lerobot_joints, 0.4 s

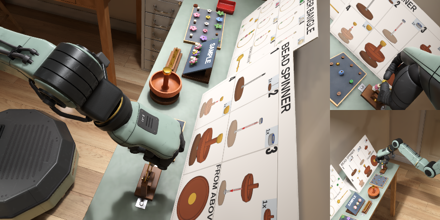R joints 37 31 76 18 -74 -29, 665 -350 110, 0 0 -100, 99 -14 0, 1, tips 22 42 129, 24 69 131, 8 54 76, -14 52 68. Torso joints 692. Camera 641 -599 598, 9 60 -80, 100 -4 8
{"j1.pos": 37.3, "j2.pos": 31.1, "j3.pos": 75.6, "j4.pos": 17.7, "j5.pos": -74.3, "j6.pos": -29.3, "grip.pos": 1, "thumb_x.pos": 22.0, "thumb_y.pos": 41.9, "thumb_z.pos": 128.7, "index_x.pos": 24.5, "index_y.pos": 69.1, "index_z.pos": 130.9, "middle_x.pos": 8.3, "middle_y.pos": 54.4, "middle_z.pos": 75.9, "ring_x.pos": -13.5, "ring_y.pos": 52.1, "ring_z.pos": 67.7, "t1.pos": 691.8}

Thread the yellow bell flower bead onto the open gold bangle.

{"j1.pos": 37.4, "j2.pos": 30.8, "j3.pos": 74.8, "j4.pos": 17.8, "j5.pos": -73.2, "j6.pos": -29.7, "grip.pos": 0, "thumb_x.pos": 23.0, "thumb_y.pos": 46.3, "thumb_z.pos": 126.4, "index_x.pos": 25.3, "index_y.pos": 64.4, "index_z.pos": 128.7, "middle_x.pos": 8.3, "middle_y.pos": 53.6, "middle_z.pos": 76.5, "ring_x.pos": -13.5, "ring_y.pos": 52.2, "ring_z.pos": 67.7, "t1.pos": 691.8}
